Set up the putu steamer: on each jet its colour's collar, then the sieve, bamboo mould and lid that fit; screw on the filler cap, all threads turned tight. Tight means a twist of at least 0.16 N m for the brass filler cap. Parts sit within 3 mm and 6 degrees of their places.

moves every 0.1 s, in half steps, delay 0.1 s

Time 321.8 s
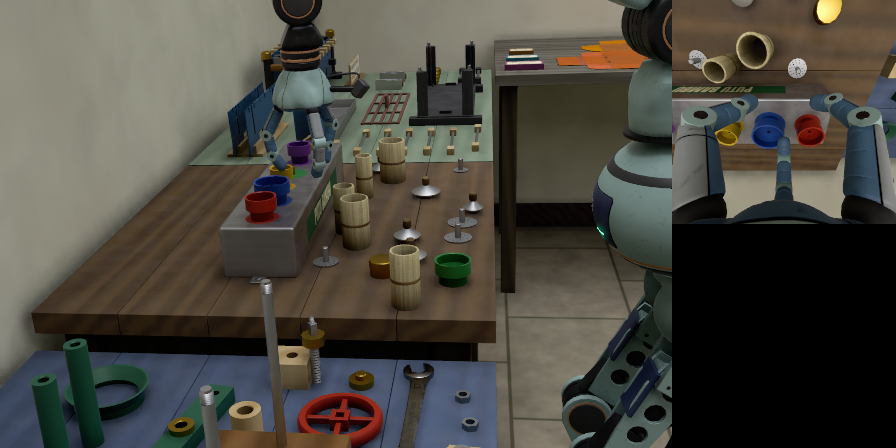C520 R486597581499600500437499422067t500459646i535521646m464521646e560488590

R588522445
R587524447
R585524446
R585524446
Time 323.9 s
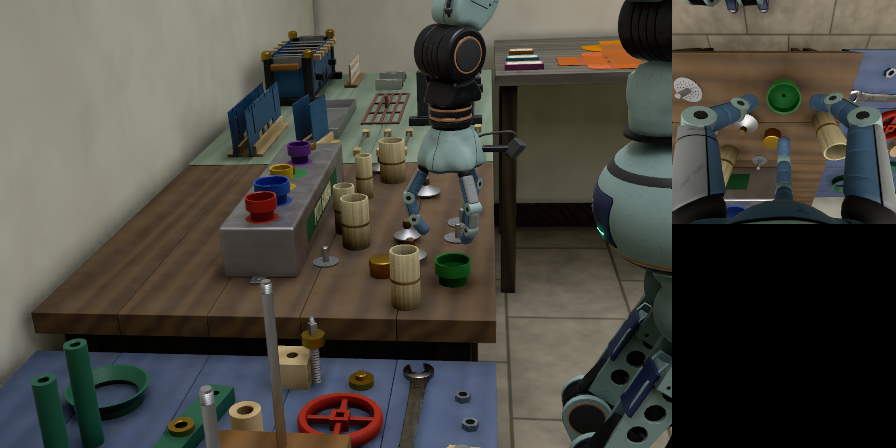C520 R537616549500600500437500423067t500459646i535521646m464521646e574478574

R500556500
R500536500
R500520500
R500508500
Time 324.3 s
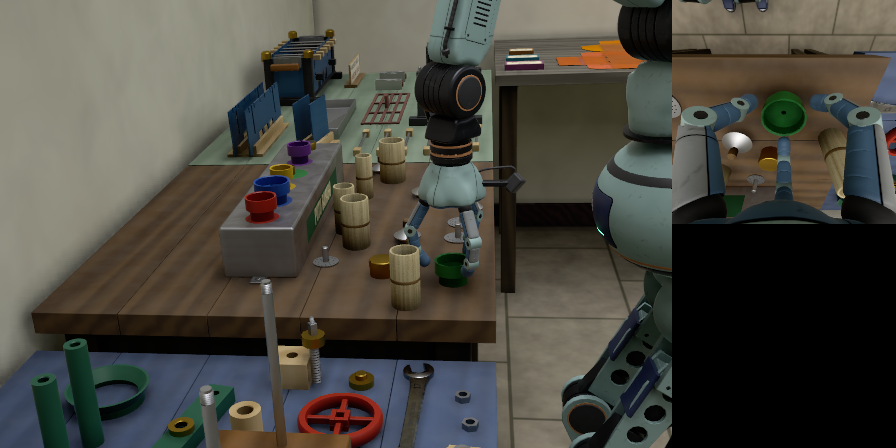C520 R537628549500600500437500422067t500459646i535521646m464521646e566486570

hold
hold
Rt500505500i495497500m505497500
Rt500511500i490494500m510494500
Rt500511500i490494500m510494500
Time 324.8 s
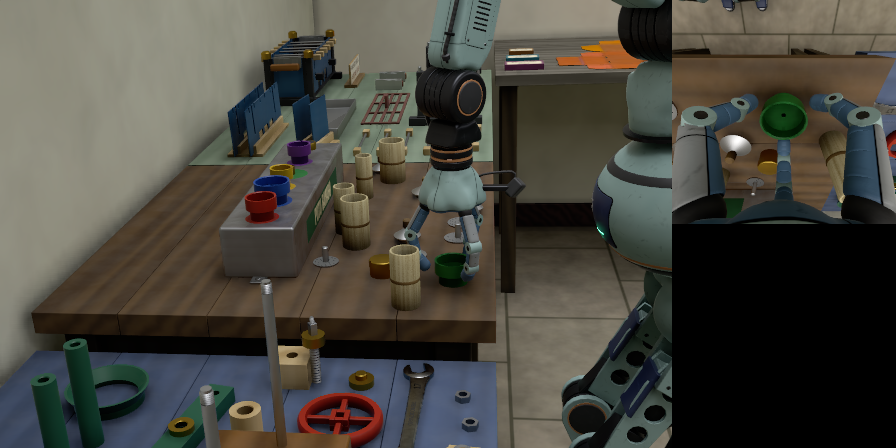C520 R537629549500600500437500422065t500459646i535520646m465520647e566486570

Rt500502500i499499500m501499500
Rt500503499i495497498m506497498
Rt500508497i488493495m513493495
Rt500514496i483490493m518490493
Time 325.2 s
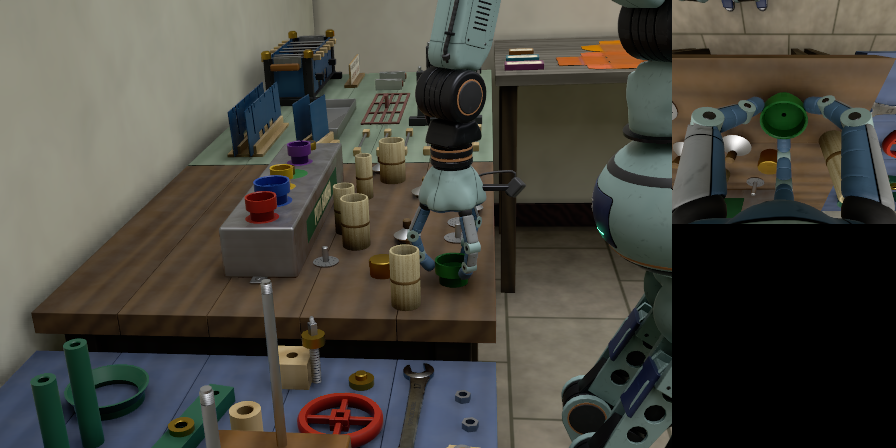C520 R537629549500600500437500422052t500466646i529517646m470517647e566486570

R499488502t500513496
R495470507
R485446520
R474432534m516490494
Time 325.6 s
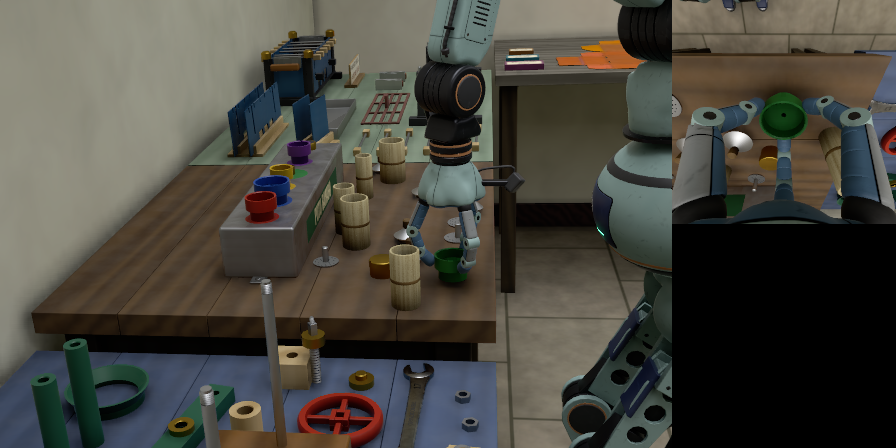C520 R536626550500600500437500423049t500467646i528516646m472516646e567484571

R457432553
R445442570
R437452579
R435462583
